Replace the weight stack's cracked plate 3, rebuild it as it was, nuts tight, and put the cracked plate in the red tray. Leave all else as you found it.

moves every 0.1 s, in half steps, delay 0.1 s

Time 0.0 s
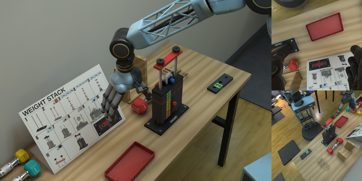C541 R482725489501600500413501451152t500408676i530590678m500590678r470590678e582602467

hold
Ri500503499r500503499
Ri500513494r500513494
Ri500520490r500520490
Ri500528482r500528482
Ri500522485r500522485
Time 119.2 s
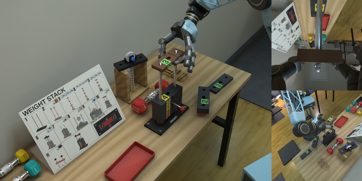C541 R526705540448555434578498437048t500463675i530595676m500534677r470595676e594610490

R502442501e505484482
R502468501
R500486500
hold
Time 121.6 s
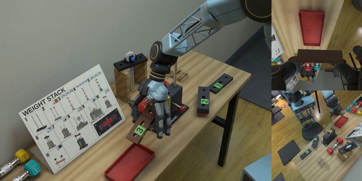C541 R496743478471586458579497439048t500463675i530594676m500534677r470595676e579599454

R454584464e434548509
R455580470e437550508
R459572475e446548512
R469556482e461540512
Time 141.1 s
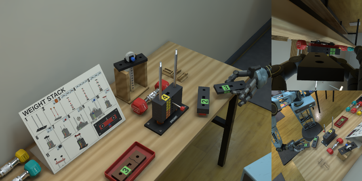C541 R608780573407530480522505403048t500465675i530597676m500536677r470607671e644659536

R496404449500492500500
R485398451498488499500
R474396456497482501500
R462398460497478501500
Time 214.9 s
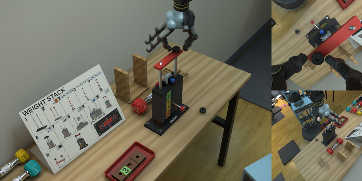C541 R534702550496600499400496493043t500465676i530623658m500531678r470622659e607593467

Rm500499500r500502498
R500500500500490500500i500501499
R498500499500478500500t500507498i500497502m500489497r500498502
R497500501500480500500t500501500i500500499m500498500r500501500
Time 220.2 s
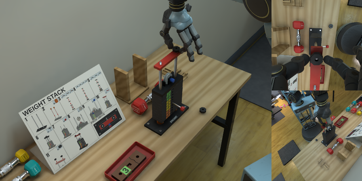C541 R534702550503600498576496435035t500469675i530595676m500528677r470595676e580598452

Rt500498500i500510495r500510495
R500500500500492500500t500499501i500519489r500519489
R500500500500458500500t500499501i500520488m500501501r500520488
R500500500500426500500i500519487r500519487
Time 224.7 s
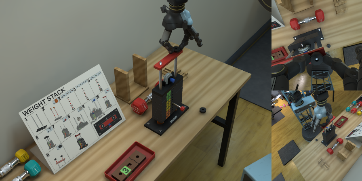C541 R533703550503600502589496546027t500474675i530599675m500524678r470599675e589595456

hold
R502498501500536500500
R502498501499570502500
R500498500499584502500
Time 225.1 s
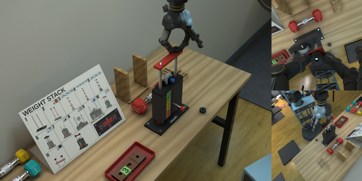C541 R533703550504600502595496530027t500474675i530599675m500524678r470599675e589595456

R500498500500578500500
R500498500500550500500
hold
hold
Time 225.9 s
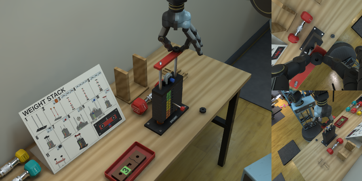C541 R533703550504600500597496476026t500474675i530599675m500523678r470599675e584597454

R500500500499550502500
R501500498500522500500
hold
hold
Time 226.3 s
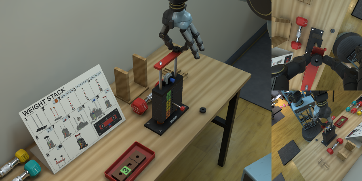C541 R534703551504600499589497455026t500474675i530599675m500523677r470599675e582597453

R498500496498516499500
R498500496498530499500
R497500493499524502500
hold
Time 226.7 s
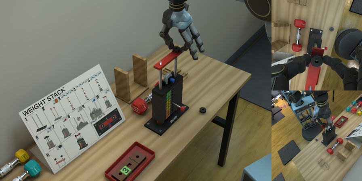C541 R534703551504600499583496444026t500474675i530599675m500524678r470599675e581598453

hold
hold
Rt500515495m500476491
Rt500499500m500499500
Rm500501500
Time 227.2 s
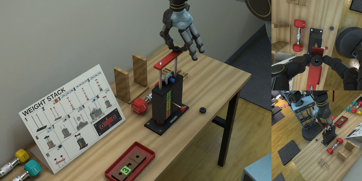C541 R534702551503600499582497443028t500473675i530599675m500524678r470599675e581598453

hold
Rt500500499
Rt500499500m500500499
Rt500498500m500502500
R500500500t500498500m500502500
Rt500498500
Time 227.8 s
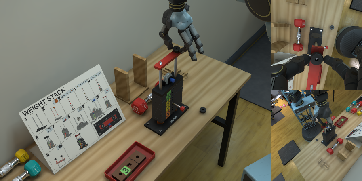C541 R533702550503600498582497442033t500471675i530599675m500527678r470599675e581598453

Ri500505497m500502500r500505497
Ri500514491r500514491
Ri500519487r500515490
Rt500499501i500518487r500516489
R500488500t500497501i500513490m500502500r500514490
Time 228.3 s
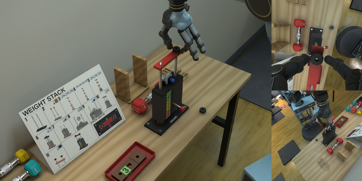C541 R533702550503600498582497442037t500469675i530613666m500529678r470611667e581598453

R502468501i500508494r500511492
R516454508500490500500m500502500
R540452522500474500500i500502498r500502498
R563470535500462500500r500501498
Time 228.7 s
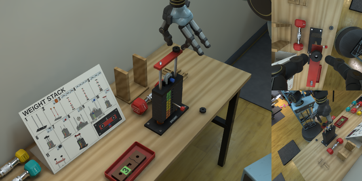C541 R535697550503600498583496444041t500467676i530624658m500531678r470623658e583596452

R579504541501454498500r500502498
R579540536501452498500r500504496
R573562532500456500500
R565576525500462500500
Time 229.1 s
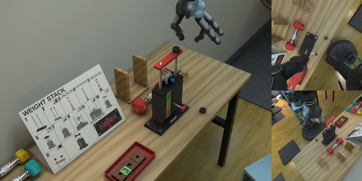C541 R550697558504600500596496474041t500467676i530624657m500531678r470621660e590594456

R557586516500466500500
R547590510501470498500
R541594503503472499500
R536598497502472501500
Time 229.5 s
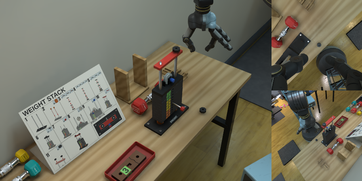C541 R562715562504600500600496501041t500467676i530624657m500531678r470621660e592596463

R532598492502472501500
R527600489501474498500
R520600485501476498500
R513600480502476501500
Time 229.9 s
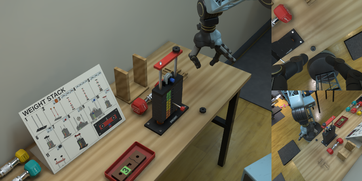C541 R570739560504600501597496524041t500467676i530625657m500531678r470621660e590601472

R510600475502478501500
R504598469502478501500
R497598464500478500500
R497592464500478500500
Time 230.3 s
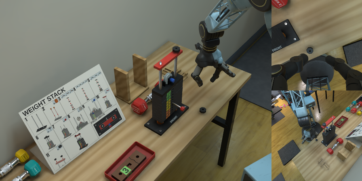C541 R571758556503600502592496539041t500467676i530624657m500531678r470621660e588605477

R494586462502480501500
R492572466502484501500
R493554471500488500500
R497534483500494500500
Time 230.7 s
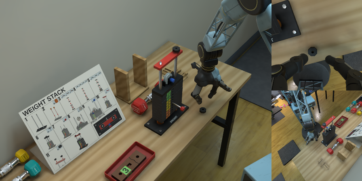C541 R570778547503600502585496553041t500467676i530624657m500531678r470621660e584612485

R498514492
hold
hold
hold
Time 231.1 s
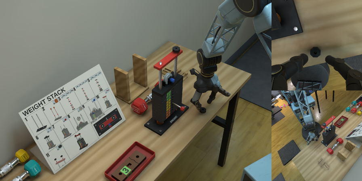C541 R569781546503600502584496555041t500467676i530625657m500531678r470621660e583613485

R499516502
R499532502
R499538502
R498532499t500502500m500499500r500503497
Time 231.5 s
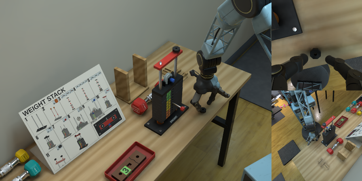C541 R569784546503600502584496555041t500467676i530624657m500531678r470621660e582615488

R498526499i500500501m500497499
R500522500t500505498i500495504m500492498r500501499
Rt500501500i500500501m500500501r500504496
R502504501t500503500i500499501m500497500r500503497
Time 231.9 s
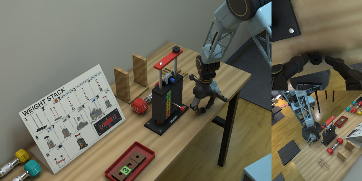C541 R569790546503600502584496555037t500469676i530625657m500529677r470620661e580619491

Rt500499501m500502501r500505496
Rt500500501i500504497m500499500
R502504501t500503500m500496500
Rt500504500
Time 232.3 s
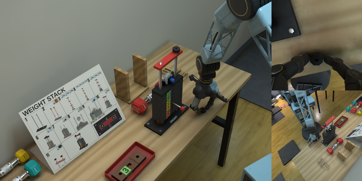C541 R569790546502600502584497555035t500470676i530623658m500528678r470622660e581619491

Rm500496500
Rt500501500m500499500
Rt500503499i500499500m500495498r500500499
Rt500506498i500496504m500490497r500496503
Rt500508498i500492507m500489496r500492506
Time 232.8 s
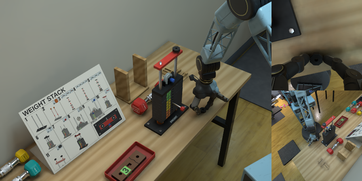C541 R569790546502600502584497555031t500470676i530622660m500525678r470621660e581619492

Ri500492506m500490497r500493506
Ri500492506r500495503
Ri500493505r500498502
Ri500492505r500497502
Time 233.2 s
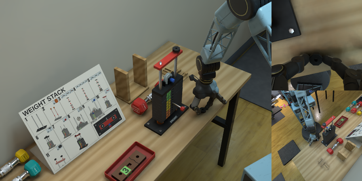C541 R568790546502600502584497555030t500471675i530612667m500523677r470610669e581619492

R502502501r500493504
R502492501i500495503r500494503
R503478499i500494503r500496502
R501466498r500495502
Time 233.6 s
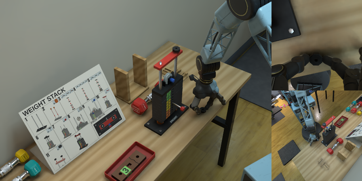C541 R569789546503600502584497555029t500471675i530605671m500524677r470604672e581618490

R500464500i500495502r500494503
R499476502i500495502
R500492500500498500500i500495502r500494503
hold
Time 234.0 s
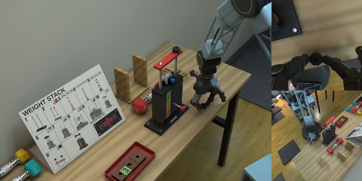C541 R569783546503600502584496554029t500471675i530599674m500524677r470599675e582615487

R500500500i500497502
R499496502
R497478508500494500500
R497456515500486500500
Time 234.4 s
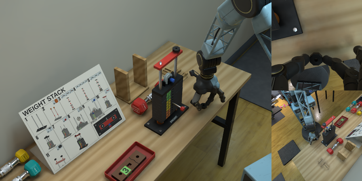C541 R569783546503600502583496555029t500471675i530596676m500524677r470595676e582615487

R496430524500478500500
R493412532500472500500
R493400536500466500500
R492396533500464500500
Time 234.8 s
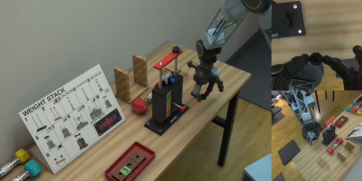C541 R567767552502600503572496570029t500471675i530595677m500524677r470595676e590606481

R490396529498462499500
R487394527499460497500
R485394526501460498500
R484392523500458500500
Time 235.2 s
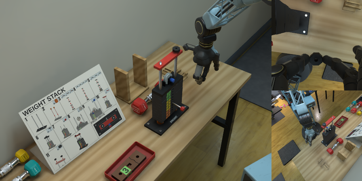C541 R565744558502600504548496587029t500471675i530595677m500524677r470595676e599598474

R482392517498456499500
R478394512498452499500
R472394505500448500500
R468394500500446500500
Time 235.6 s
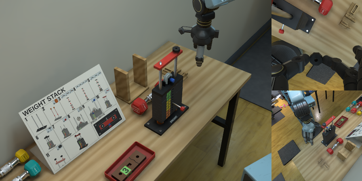C541 R561724561501600504521496598029t500471675i530595677m500524677r470595676e604594470

R462398492498442499500
R453406480498436499500
R443416467500432500500
R435428454500428500500
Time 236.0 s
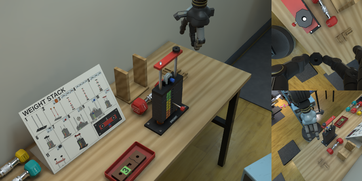C541 R553702560499600504477496597029t500471675i530595677m500524677r470595676e609591464

R427450444498428499500
R421474435498428499500
R417496430500434500500
R418510428500440500500
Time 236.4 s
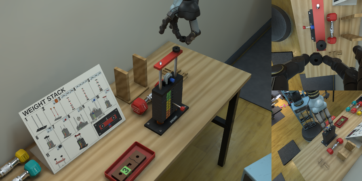C541 R535690546497600503425496566029t500471675i530595677m500524677r470595676e609589460

R425524433499448502500
R432532440499454502500
R447530453500466500500
R463522465500478500500
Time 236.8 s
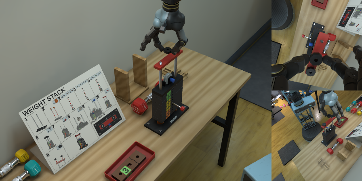C541 R521695534497600501407496537029t500471675i530595677m500524677r470595676e606590460

R482512481499488502500
hold
hold
hold
